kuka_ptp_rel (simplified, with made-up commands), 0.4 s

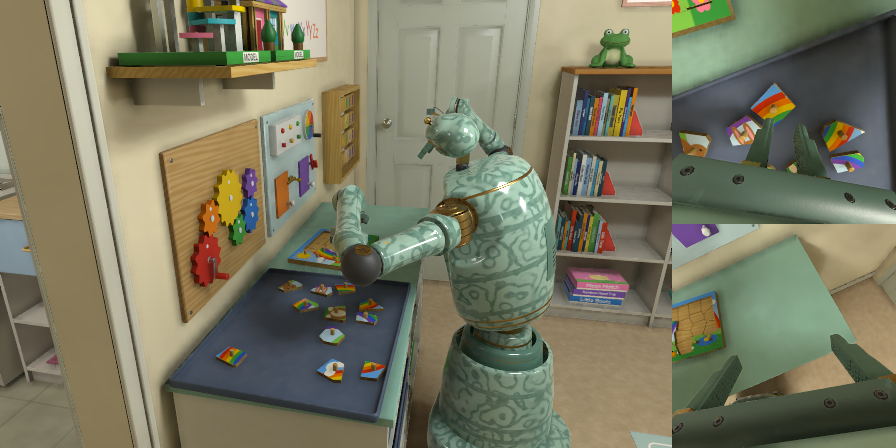R joints 100 96 -23 131 156 -131 87, 391 -397 298, 56 1 -83, 1 -100 0, 110. L joints 97 69 -65 136 142 -128 0, 418 279 81, 0 0 -100, -93 37 0, 26. Torso joints 130. Base. Camera -98 1433 686, 41 -85 -34, -90 -43 -1

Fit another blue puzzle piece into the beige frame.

R: PTP_REL {A1 -0.04, A2 -0.07, A3 0.03, A4 -0.01, A5 0.00, A6 -0.06, A7 0.07}
L: PTP_REL {A1 -5.43, A2 15.21, A3 3.91, A4 -7.33, A5 -3.41, A6 4.89, A7 -14.63}
